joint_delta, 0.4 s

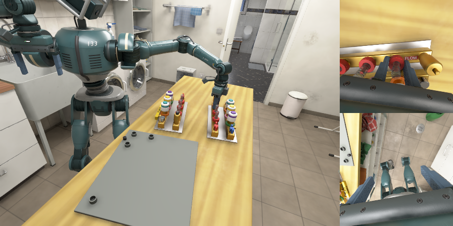R joints 122 28 -88 108 -58 97 -97, 347 -63 1152, 0 0 -100, 0 -100 0, 110. L joints 73 114 -89 83 -82 77 -157, 184 692 923, 0 0 -100, -82 58 0, 33. Torso joints 388. Base. Camera 1007 332 1383, -84 11 -52, 9 99 6

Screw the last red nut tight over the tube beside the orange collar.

L499499502500500501498515 B500500500
